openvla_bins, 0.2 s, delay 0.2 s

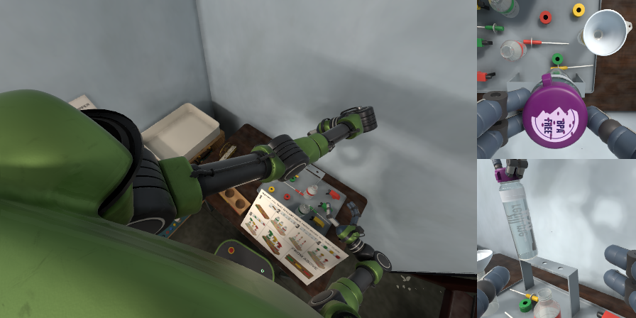R 457 211 795, 0 -86 51, 100 0 0, 82, tips 0 -50 146, 12 49 147, -12 48 147. L 361 -57 815, -6 53 84, -71 -62 35, 43, tips 0 30 145, 12 -29 146, -12 -30 147. Base. Camera 1043, 0 -52 -86

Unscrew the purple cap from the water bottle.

128 128 128 128 128 128 164 128 128 128 128 128 128 128 128 128 146 160 114 123 146 177 57 128 128 128 128 128 128 128 128 128 128 128 128
